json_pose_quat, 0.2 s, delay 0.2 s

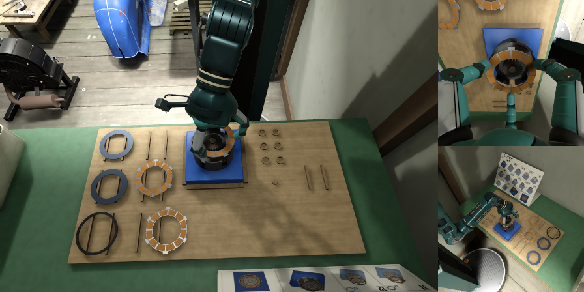R 380 7 971, 1 1 -100, -97 24 0, 87, tips 0 -50 152, 46 26 153, -46 26 152. Base. Camera 645 93 1450, -45 -12 -89, -24 97 -1
{"arm": {"position": [0.380, 0.007, 0.971], "rotation": [0.004, -0.618, 0.786, 0.001], "gripper": 0.087, "thumb": [0.000, -0.050, 0.152], "index": [0.046, 0.026, 0.153], "middle": [-0.046, 0.026, 0.152]}, "base": [0.000, 0.000, 0.000]}

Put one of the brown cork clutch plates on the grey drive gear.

{"arm": {"position": [0.378, 0.003, 0.959], "rotation": [-0.001, -0.614, 0.789, -0.003], "gripper": 0.072, "thumb": [0.000, -0.040, 0.151], "index": [0.024, 0.014, 0.148], "middle": [-0.023, 0.014, 0.148]}}
